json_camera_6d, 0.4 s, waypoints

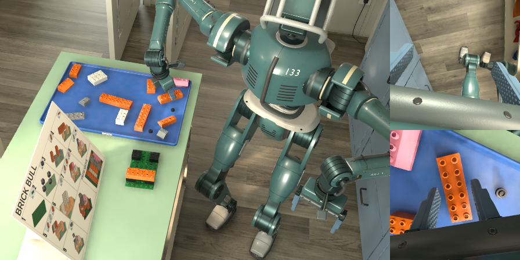R -99 -148 1886, 22 52 82, 47 68 -56, 43. L 331 242 1327, -8 67 74, -82 -46 33, 110. Base. Camera 1335, 8 -67 -74
{"right": {"position": [-0.099, -0.148, 1.886], "rotation": [0.855, -0.511, 0.095, 0.469, 0.682, -0.562], "gripper": 0.043}, "left": {"position": [0.331, 0.242, 1.327], "rotation": [-0.562, 0.581, -0.589, -0.824, -0.458, 0.334], "gripper": 0.110}, "base": [0.000, 0.000, 0.000]}

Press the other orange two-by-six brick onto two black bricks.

{"right": {"position": [-0.100, -0.140, 1.894], "rotation": [0.855, -0.510, 0.096, 0.469, 0.682, -0.561], "gripper": 0.043}, "left": {"position": [0.331, 0.242, 1.327], "rotation": [-0.562, 0.581, -0.589, -0.824, -0.458, 0.334], "gripper": 0.110}, "base": [0.000, 0.000, 0.000]}
